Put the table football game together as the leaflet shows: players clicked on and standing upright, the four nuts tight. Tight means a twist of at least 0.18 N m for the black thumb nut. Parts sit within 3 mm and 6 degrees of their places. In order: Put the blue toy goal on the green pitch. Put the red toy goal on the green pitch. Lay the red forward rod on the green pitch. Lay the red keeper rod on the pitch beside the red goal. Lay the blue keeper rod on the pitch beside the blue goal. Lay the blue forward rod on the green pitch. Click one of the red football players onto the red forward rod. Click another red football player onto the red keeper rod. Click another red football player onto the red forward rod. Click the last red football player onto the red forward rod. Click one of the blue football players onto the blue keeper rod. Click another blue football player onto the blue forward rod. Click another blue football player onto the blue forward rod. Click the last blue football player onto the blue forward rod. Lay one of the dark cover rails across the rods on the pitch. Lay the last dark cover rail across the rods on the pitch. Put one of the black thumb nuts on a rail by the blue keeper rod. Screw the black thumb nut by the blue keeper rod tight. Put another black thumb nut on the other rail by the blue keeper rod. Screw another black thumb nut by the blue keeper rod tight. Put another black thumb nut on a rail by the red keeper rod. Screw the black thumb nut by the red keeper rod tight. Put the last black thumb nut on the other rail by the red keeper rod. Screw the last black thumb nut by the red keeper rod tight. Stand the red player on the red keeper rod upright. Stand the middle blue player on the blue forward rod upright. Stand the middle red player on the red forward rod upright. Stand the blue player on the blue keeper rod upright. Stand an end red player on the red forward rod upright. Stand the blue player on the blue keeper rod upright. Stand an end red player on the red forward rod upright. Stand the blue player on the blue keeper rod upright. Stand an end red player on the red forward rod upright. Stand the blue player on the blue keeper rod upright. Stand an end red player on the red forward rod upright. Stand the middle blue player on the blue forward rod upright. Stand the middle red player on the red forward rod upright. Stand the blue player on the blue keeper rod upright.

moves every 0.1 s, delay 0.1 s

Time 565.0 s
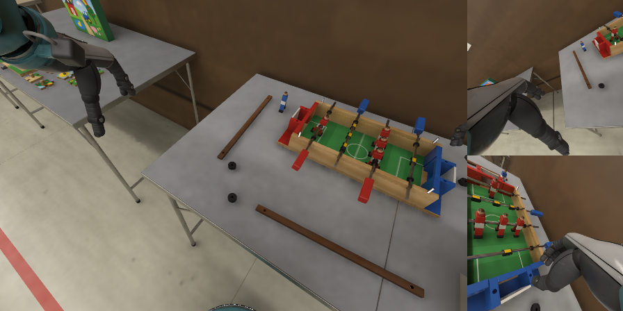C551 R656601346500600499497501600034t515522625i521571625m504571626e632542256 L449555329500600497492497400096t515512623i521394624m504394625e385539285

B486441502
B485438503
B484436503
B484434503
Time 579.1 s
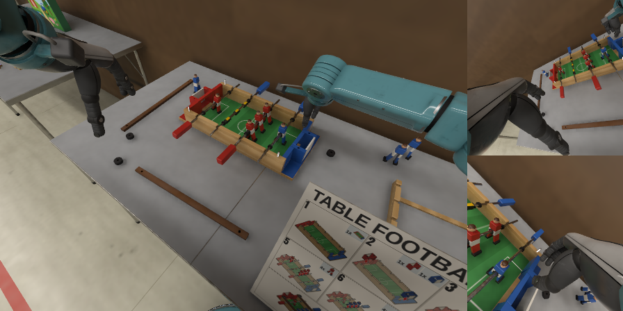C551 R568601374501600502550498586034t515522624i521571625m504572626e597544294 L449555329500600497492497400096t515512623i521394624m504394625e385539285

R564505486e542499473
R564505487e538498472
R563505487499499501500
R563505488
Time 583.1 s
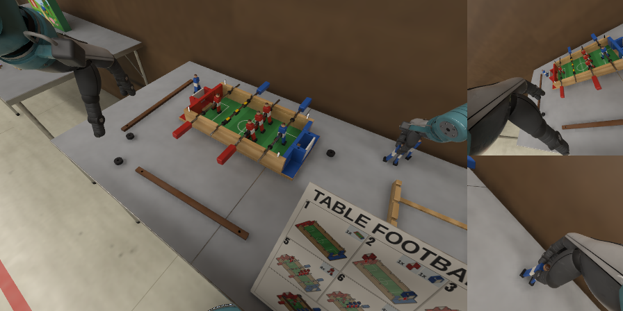C551 R631615361500600500548500588013t515532624i521561625m505560625e624548269 L449555329500600497492497400096t515512623i521394624m504394625e385539285

R498463501e506483496
R496449503500502500500e505478498
R494444504e503478500
R493446504500502500500e501480502
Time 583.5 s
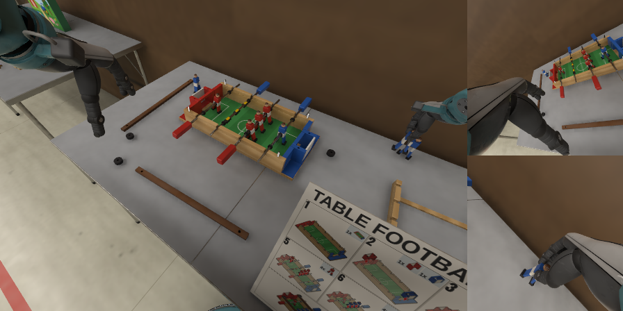C551 R630594362500600501550499587013t515532624i521560625m505560625e626540268 L449555329500600497492497400096t515512623i521394624m504394625e385539285

R495456503500502500500
R496468503
R498480502499501500500
hold
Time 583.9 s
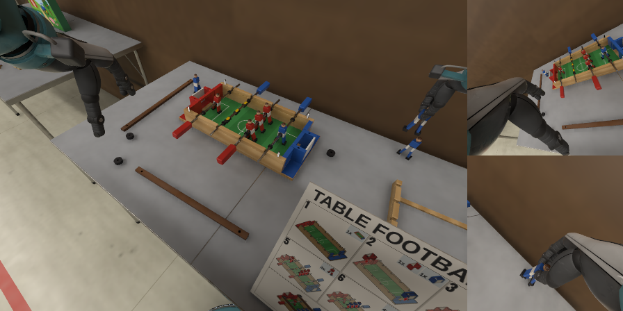C551 R628583363500600500551500586013t515532624i521560625m505560625e626535269 L449555329500600497492497400096t515512623i521394624m504394625e385539285

hold
R500500500
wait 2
B502504500
B504511500
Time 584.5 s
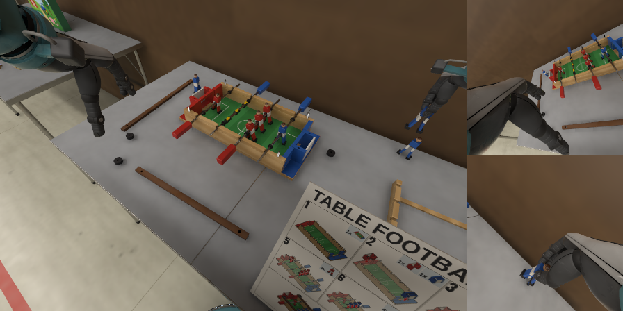C551 R628582363501600500552500586013t515532624i521560625m505560625e625535270 L449555329500600497492497400096t515512623i521394624m504394625e384539285

R498500501 B507520499
B510527499
B513534499
B515541499
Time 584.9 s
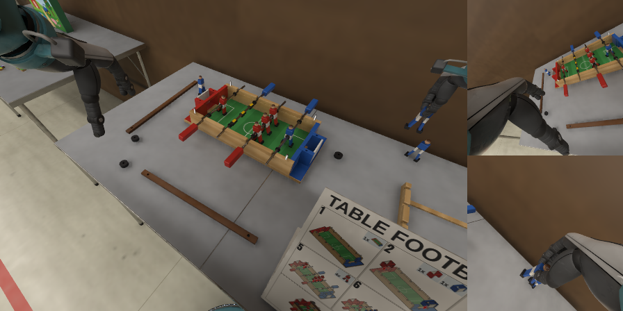C551 R628582363500600500552500586013t515532624i521560625m505560625e624535270 L449555329500600497492497400096t515512623i521394624m504394625e383539286

B518547499
B520551499
B521555499
B522559499
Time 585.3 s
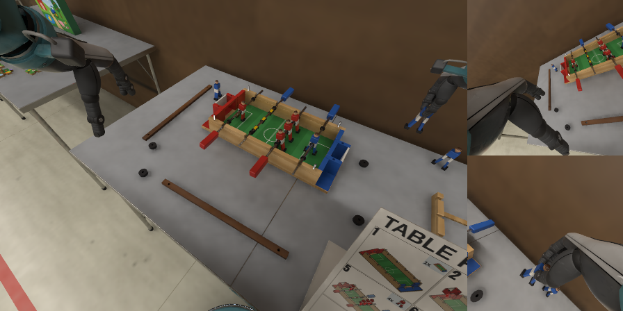C551 R628582363501600500552500586013t515532624i521560625m505560625e623535271 L449555329500600497492497400096t515512623i521394624m504394625e382539286

B523562499
B524564499
B524564498
B524563498
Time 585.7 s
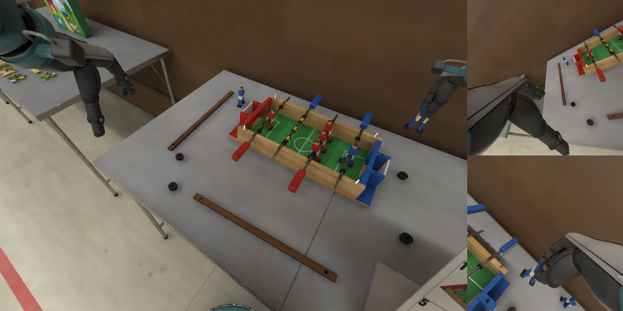C551 R628582363501600500552500586013t515532624i521560625m505560625e626535269 L449555329500600497492497400096t515512623i521394624m504394625e385539285

B524562499
B523560499
B521557499
B520553499
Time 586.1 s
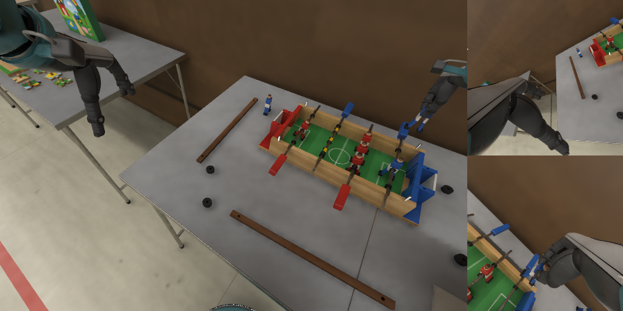C551 R628582363501600500552500586013t515532624i521560625m505560625e623535270 L449555329500600497492497400096t515512623i521394624m504394625e382539286

B518548499
B516542499
B514536499
B511529499
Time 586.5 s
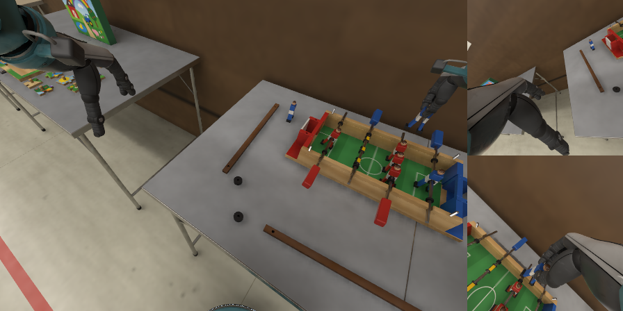C551 R628582363501600500552500586013t515532624i521560625m505560625e624535270 L449555329500600497492497400096t515512623i521394624m504394625e383539286

B508521499
B505514500
hold
hold
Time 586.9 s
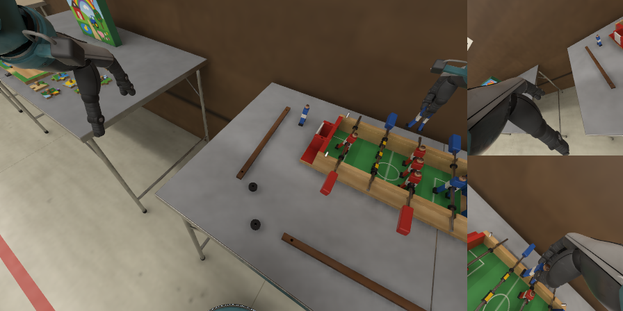C551 R628582363501600500552500586013t515532624i521560625m505560625e626535269 L449555329500600497492497400096t515512623i521394624m504394625e385539285

hold
hold
hold
hold
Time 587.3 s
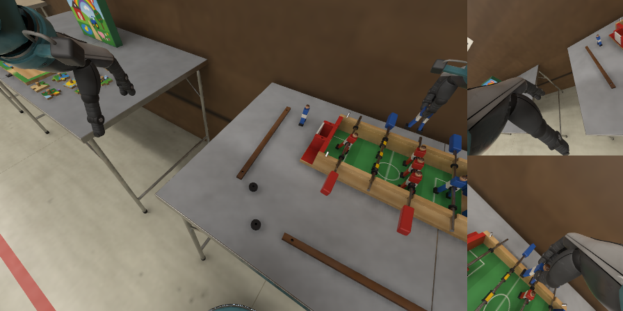C551 R628582363501600500552500586013t515532624i521560625m505560625e626535269 L449555329500600497492497400096t515512623i521394624m504394625e385539285

hold
R496510502500501500500
R490521505500502500500
R487529507500503500500
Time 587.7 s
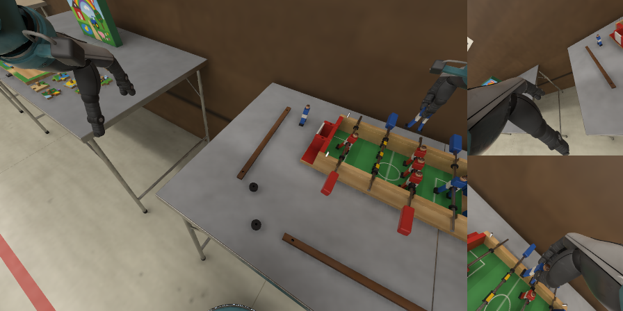C551 R627585364500600500552500585013t515532624i521560625m505560625e625536271 L449555329500600497492497400096t515512623i521394624m504394625e385539285

R486532507500504500500
R488527506500503500500
R491519505501502500500
R495510502
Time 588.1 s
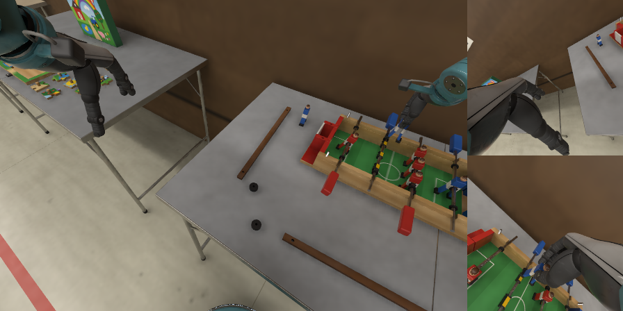C551 R622597366500600500556500583013t515532624i521560625m505560625e622541274 L449555329500600497492497400096t515512623i521394624m504394625e385539285

R498504500
hold
hold
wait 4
R501500500
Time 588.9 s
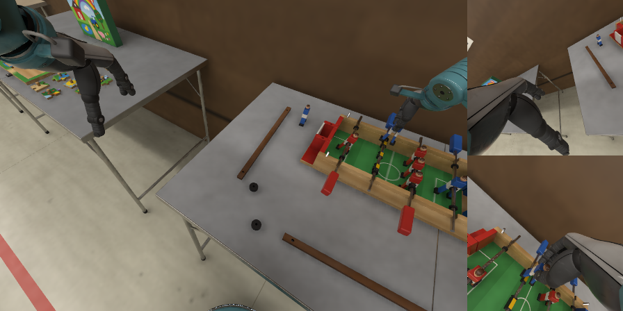C551 R621598367500600500557499582013t515532624i521560625m505560625e622542274 L449555329500600497492497400096t515512623i521394624m504394625e385539285

hold
hold
hold
R500502500500499501500
R500506499501497501500
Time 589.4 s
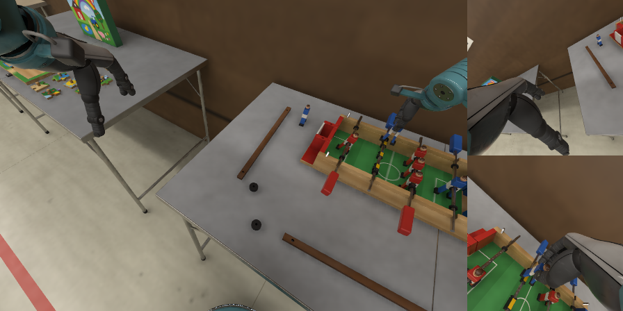C551 R621599367499600501556500583013t515532624i521560625m505560625e622542274 L449555329500600497492497400096t515512623i521394624m504394625e385539285

R500512499
R500516500
R500516501
R500513500
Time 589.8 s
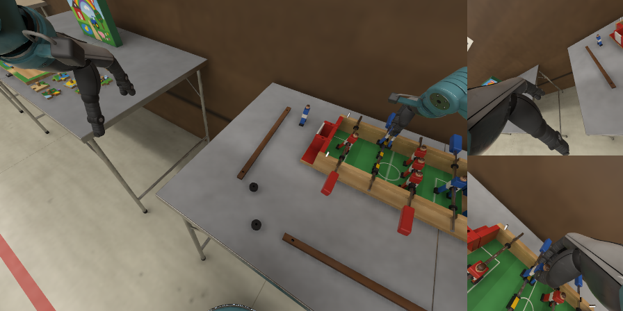C551 R621605367499600501554499584013t515532624i521560625m505560625e621544274 L449555329500600497492497400096t515512623i521394624m504394625e385539285

R500510500
R500507500
R501504501
R501502501
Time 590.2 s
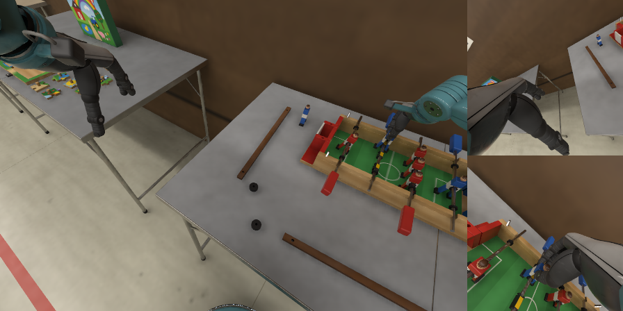C551 R621608367499600501554499584013t515532624i521560625m505560625e621546274 L449555329500600497492497400096t515512623i521394624m504394625e385539285

R501502501
R501501501
hold
R500500501
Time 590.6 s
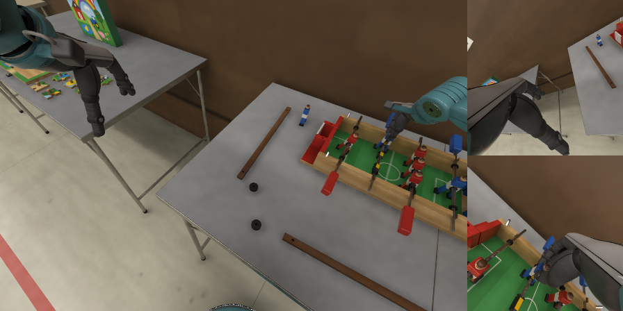C551 R621608367499600501554499584013t515532624i521560625m505560625e621546275 L449555329500600497492497400096t515512623i521394624m504394625e385539285

R500500500
R499501499
R499503498
R500504499e500498500
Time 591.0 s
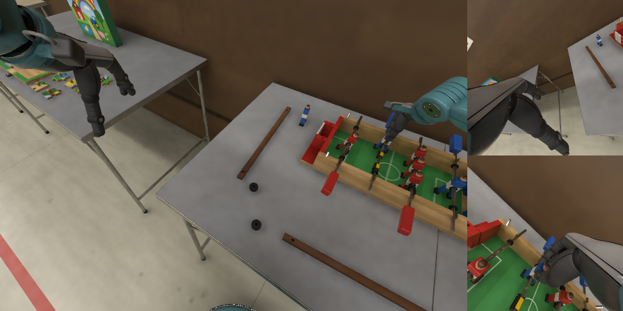C551 R621609367499600501554499584013t515532624i521560625m505560625e621546274 L449555329500600497492497400096t515512623i521394624m504394625e385539285

R500505500
R500506500
R499507499
R499505499
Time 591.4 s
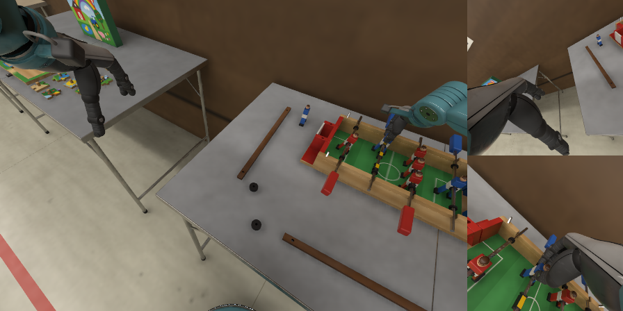C551 R621612367499600501554499584013t515532624i521560625m505560625e620546275 L449555329500600497492497400096t515512623i521394624m504394625e385539285

R499503500
R500501500
hold
hold
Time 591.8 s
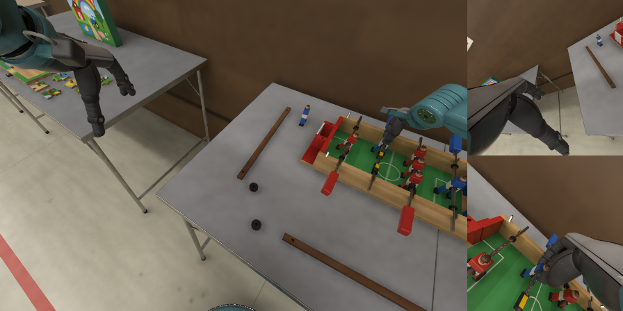C551 R621612367499600501554499584013t515532624i521560625m505560625e620547275 L449555329500600497492497400096t515512623i521394624m504394625e385539285

hold
R500502500501500500500t502521493i500486495m499492497
R500504500501499500500t502523492i500484494
R501507500i499484494m500491497
R501509500i498485494m501492497
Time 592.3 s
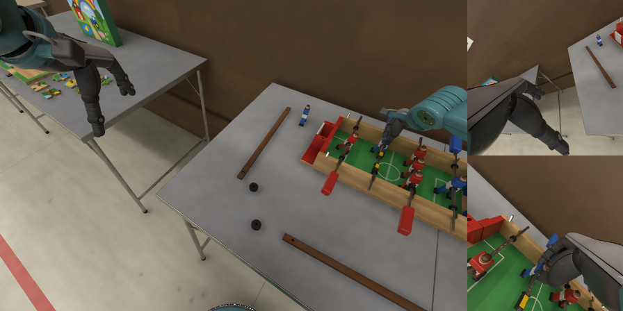C551 R621613367499600503554498584012t515532624i522559625m503560625e620547275 L449555329500600497492497400096t515512623i521394624m504394625e385539285

R501513499t503524491
R501517499
Rt502525490m501492496
hold
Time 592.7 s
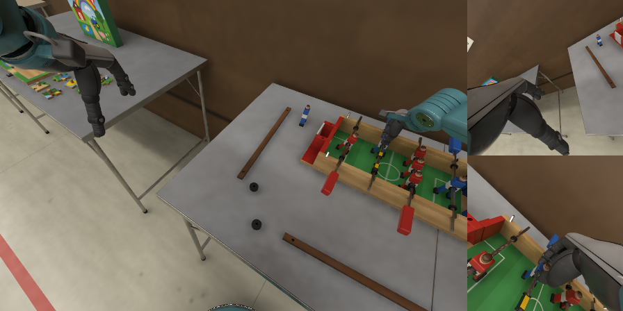C551 R621614368499600504553497585012t515532624i521559625m504559625e620548275 L449555329500600497492497400096t515512623i521394624m504394625e385539285

R502509498
R502503498
R502501498
R502499499
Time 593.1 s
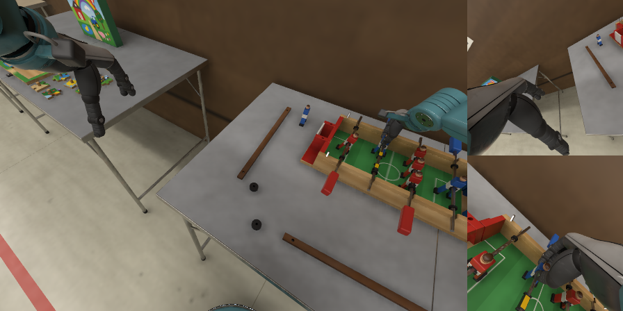C551 R621613367499600502554498584012t515533624i521560625m504560625e620548275 L449555329500600497492497400096t515512623i521394624m504394625e385539285

R501499499
hold
hold
Rt501513496i499492497m500495498
Rt500499500i500499500m500499500
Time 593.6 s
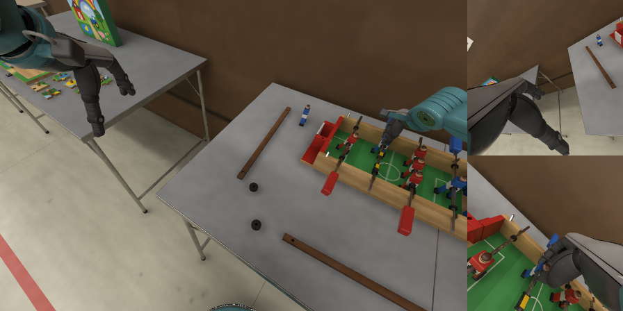C551 R621613367499600502554499584013t515533624i521560625m504560625e620548274 L449555329500600497492497400096t515512623i521394624m504394625e385539285

Ri500501500m500501500
Rt500499500i500501500m500502500
Rt500499500i500502500m500502500
Rt500498500i500503500m500503500
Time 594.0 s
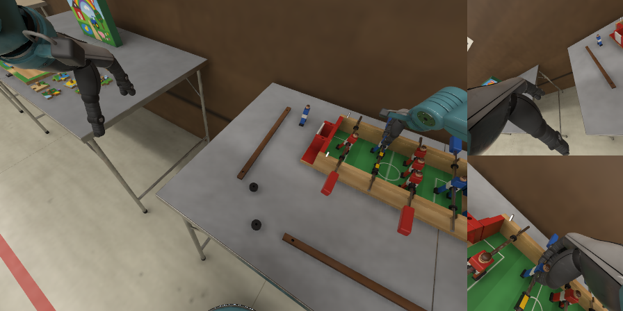C551 R621613367499600502554498584017t515530624i521562625m504562626e620548274 L449555329500600497492497400096t515512623i521394624m504394625e385539285

Rt500492500i500509500m500508500
Rm500508500
Rt500495500
hold
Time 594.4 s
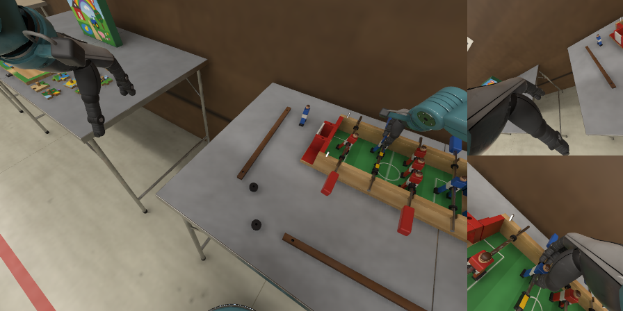C551 R621613367499600502554498584033t515523624i521571625m504570626e620548274 L449555329500600497492497400096t515512623i521394624m504394625e385539285

hold
hold
hold
R500499500
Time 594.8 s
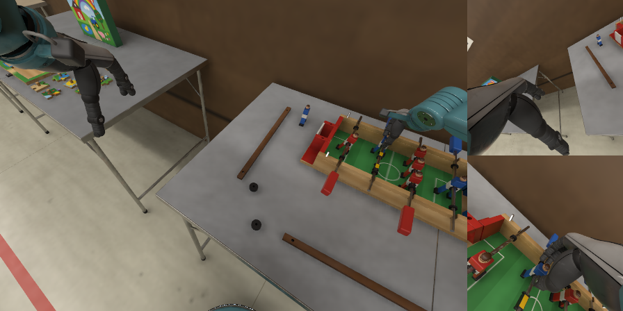C551 R621613367499600502554498584034t515522624i521571625m504571626e620548274 L449555329500600497492497400096t515512623i521394624m504394625e385539285

R500492500
R500481500
R501472498500495499500
R502470494500485499500
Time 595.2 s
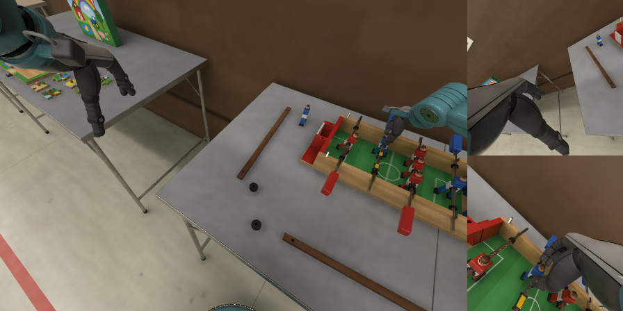C551 R621608366500600502553498585034t515522624i521571625m504571626e622545273 L449555329500600497492497400096t515512623i521394624m504394625e385539285

R504475489499476500500e516485480
R505484486499469500500
R505491485499466500500
R505495485500465500500
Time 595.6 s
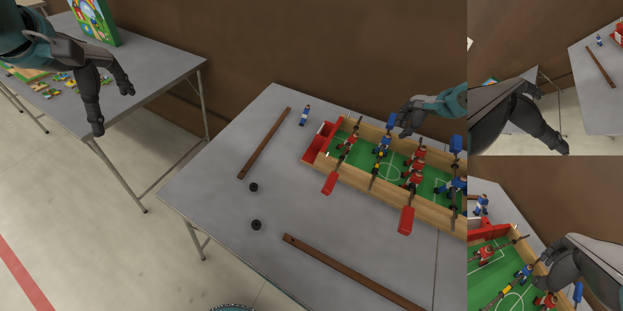C551 R623598362500600501518499598034t515522624i521571625m504571626e628540265 L449555329500600497492497400096t515512623i521394624m504394625e385539285

R505496485500464500500
R505497485500465500500
R504497486500467500500
R503497488499471500500
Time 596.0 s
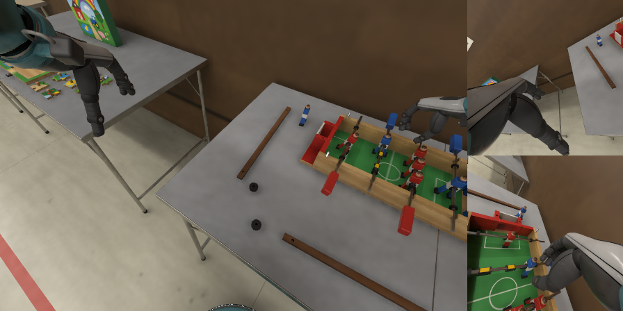C551 R625597355500600501468499595034t515522624i521571625m504571626e630542262 L449555329500600497492497400096t515512623i521394624m504394625e385539285

R502498491499477499500
R502499493500483499500
R502499495500489500500
hold
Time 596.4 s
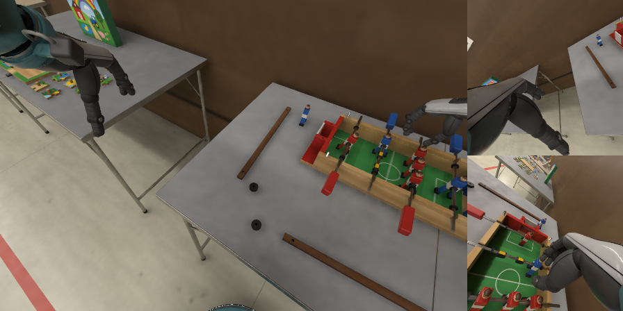C551 R626596351500600501441499581034t515522624i521571625m504571626e628543264 L449555329500600497492497400096t515512623i521394624m504394625e385539285

hold
hold
hold
B501499504
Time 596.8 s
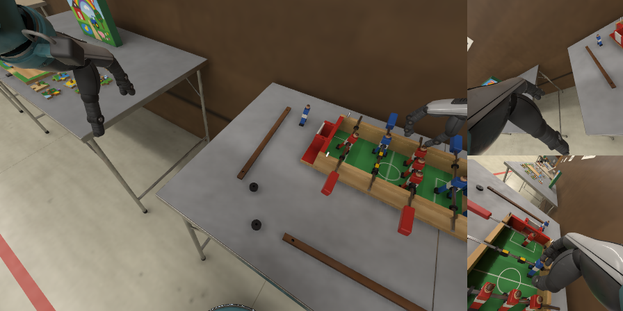C551 R626596351500600501439499579034t515522624i521571625m504571626e628543265 L449555329500600497492497400096t515512623i521394624m504394625e385539285

B504497515
B508494531
B512491546
B515488557
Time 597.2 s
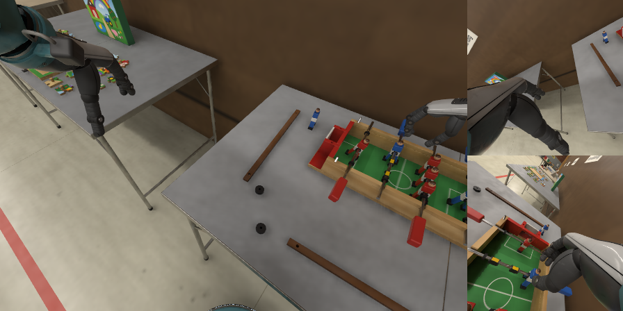C551 R626596351500600501439499579034t515522624i521571625m504571626e628543265 L449555329500600497492497400096t515512623i521394624m504394625e385539285

B517487564
B518487567
B518487566
B517488561
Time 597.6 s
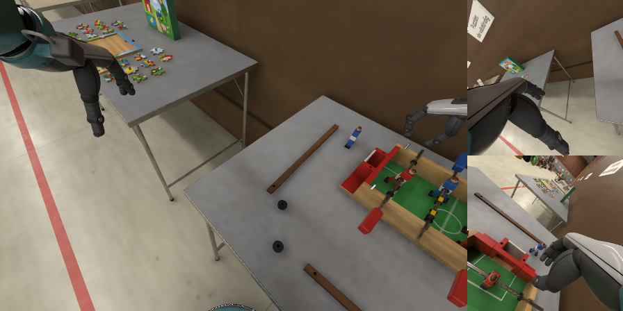C551 R626596351500600500439500579034t515522624i521571625m504571626e628543261 L449555329500600497492497400096t515512623i521394624m504394625e386539286

B514490552
B510492540
B506495525
hold
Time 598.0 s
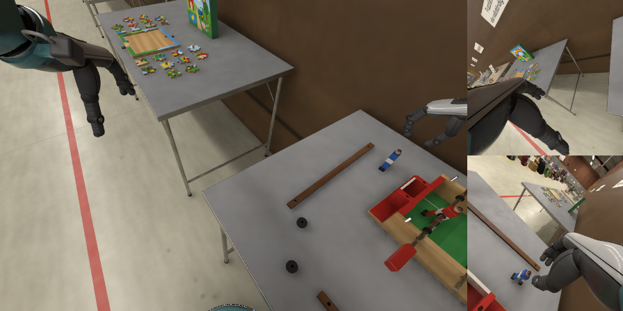C551 R626596351500600500439500579034t515522624i521571625m504571626e628543265 L449555329500600497492497400096t515512623i521394624m504394625e385539285

hold
hold
hold
hold
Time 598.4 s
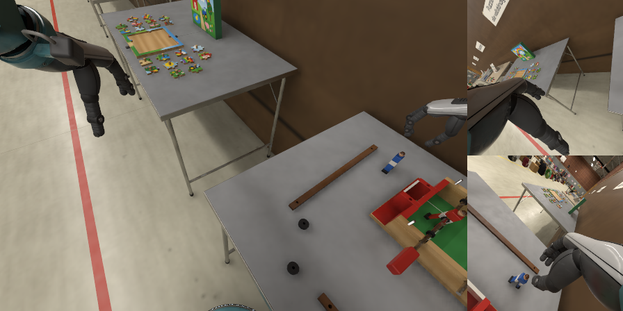C551 R626596351500600501439499580034t515522624i521571625m504571626e628543265 L449555329500600497492497400096t515512623i521394624m504394625e385539285

hold
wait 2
R500514500
R500529501
R500540501
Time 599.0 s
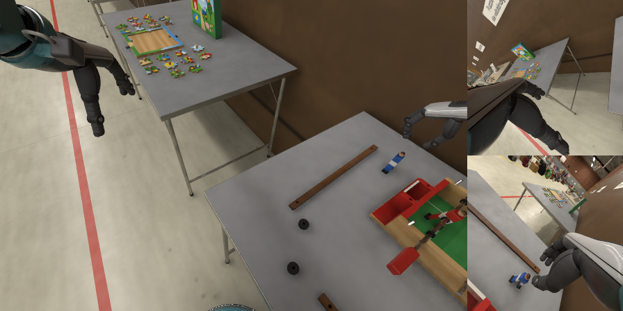C551 R626604351500600500439499579034t515522624i521571625m504571626e627546265 L449555329500600497492497400096t515512623i521394624m504394625e385539285

R500542501
R500535500
R500525500
R500513500
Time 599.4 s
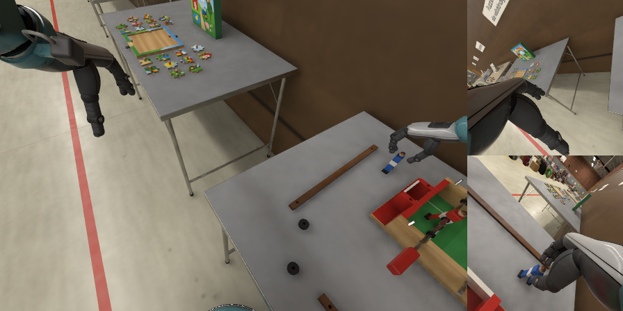C551 R626616351500600500439499580034t515522624i521571625m504571626e624552268 L449555329500600497492497400096t515512623i521394624m504394625e385539285

hold
hold
Rt500503500i500497500m500497500
Rt500505500i500495500m500494500
Rt500505500i500495500
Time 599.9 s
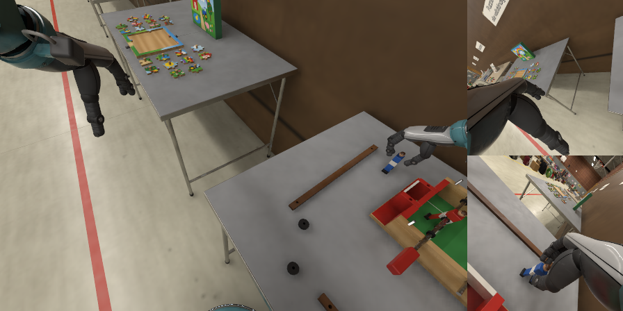C551 R626617351500600501439499579031t515524624i521569625m504569626e624553268 L449555329500600497492497400096t515512623i521394624m504394625e385539285

Rt500504500i500495500m500494500
Rt500504500i500495500m500494500
Rt500504500i500495500m500494500
Rt500504500i500495500m500494500
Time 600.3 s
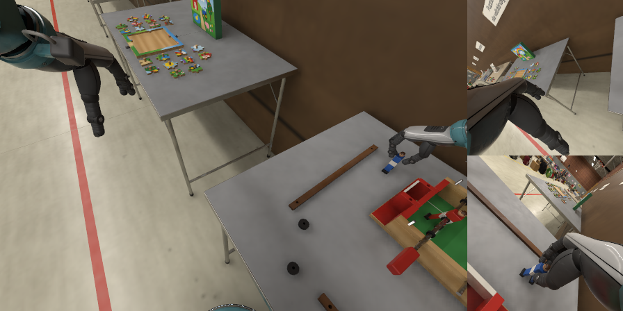C551 R626617351500600501439499579018t515529624i521563626m504562626e624553268 L449555329500600497492497400096t515512623i521394624m504394625e385539285

Rt500499500i500495500m500499499
Rt500501500i500499500m500498499
R500501500499500500500t500508498i499496499m500497499
Rt501515496i499494497m500495498
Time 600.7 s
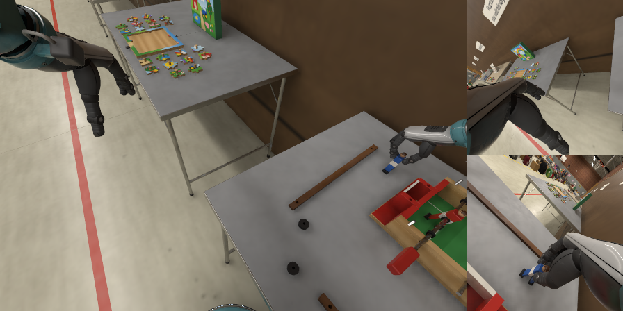C551 R626617352500600500439500580015t515529625i521560626m504559626e623553268 L449555329500600497492497400096t515512623i521394624m504394625e385539285

Rt501517494i499491496m500494497
R500498500t501516495
R501487500500502500500i500490497m500494498
R503474500500506500500
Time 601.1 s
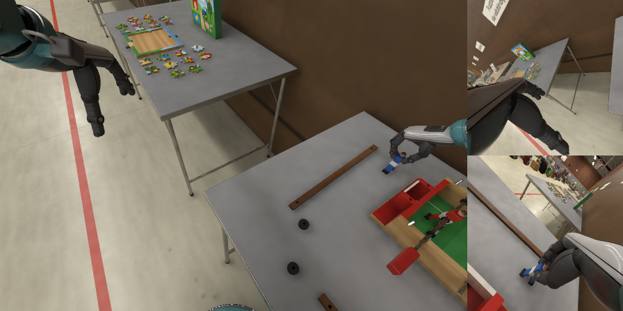C551 R626615352500600500440500580013t516531624i521560625m504559625e624552268 L449555329500600497492497400096t515512623i521394624m504394625e385539285

R505463499500513500500e515479482
R508456499500521500500e517475478
R510454499500526500500e515476478
R510457499500527500500e512477481
